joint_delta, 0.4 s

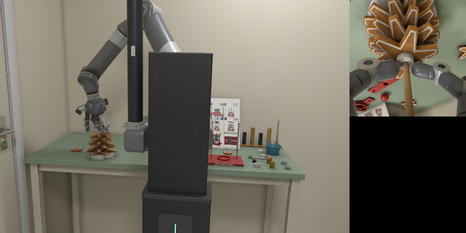R joints -40 34 29 110 -58 56 34, 351 432 129, 23 -10 -97, 66 74 8, 14, tips 0 -23 158, 30 94 176, 0 15 160, -30 95 176. Torso joints 837. Base. Camera -1032 -82 491, 98 10 -19, 11 -99 2

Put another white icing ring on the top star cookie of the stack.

R491500502490502512498502t500498500i500500500m500501500r500500500 B500500500
